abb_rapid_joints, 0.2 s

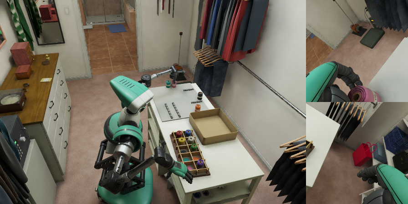R joints -61 77 117 108 97 -95 6, 378 -491 284, 0 0 -100, 100 0 0, 96, tips 15 -12 123, 21 106 124, 4 106 125, -13 107 122, -28 104 102. L joints 116 78 -105 46 63 -69 58, 445 808 80, 0 0 -100, -8 -100 0, 35, tips 15 -21 124, 24 -70 125, 6 -71 125, -10 -40 62, -21 -39 56. Torso joints 167. Base. Camera 254 -1175 1293, -1 80 -60, 100 2 0
T_ROB_R: MoveAbsJ [-60.7,76.6,116.8,108.1,96.6,-94.9,6.1], vmax, fine, tool0;
T_ROB_R: g_MoveTo 96.0;
T_ROB_R: Set_thumb [15.0,-12.0,123.1];
T_ROB_R: Set_index [21.1,105.7,124.2];
T_ROB_R: Set_middle [4.0,106.3,125.3];
T_ROB_R: Set_ring [-12.5,106.7,121.6];
T_ROB_R: Set_little [-28.2,104.4,102.2];
T_ROB_L: MoveAbsJ [116.4,78.2,-104.7,45.5,62.6,-68.8,57.8], vmax, fine, tool0;
T_ROB_L: g_MoveTo 35.0;
T_ROB_L: Set_thumb [15.3,-20.5,124.2];
T_ROB_L: Set_index [23.6,-70.3,124.8];
T_ROB_L: Set_middle [6.4,-70.7,125.1];
T_ROB_L: Set_ring [-9.9,-40.3,62.1];
T_ROB_L: Set_little [-20.9,-39.2,56.4];
Set_torso [166.9];
Set_base [0.0,0.0,0.0];

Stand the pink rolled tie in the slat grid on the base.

T_ROB_R: MoveAbsJ [-60.7,76.5,116.8,108.1,96.6,-94.9,6.0], vmax, fine, tool0;
T_ROB_L: MoveAbsJ [120.6,80.0,-102.4,50.0,58.7,-73.7,55.9], vmax, fine, tool0;
T_ROB_L: g_MoveTo 32.6;
T_ROB_L: Set_thumb [15.4,-21.6,124.3];
T_ROB_L: Set_index [23.6,-69.5,124.6];
T_ROB_L: Set_middle [6.4,-70.2,124.8];
T_ROB_L: Set_ring [-10.5,-40.4,61.4];
T_ROB_L: Set_little [-20.9,-39.7,55.8];
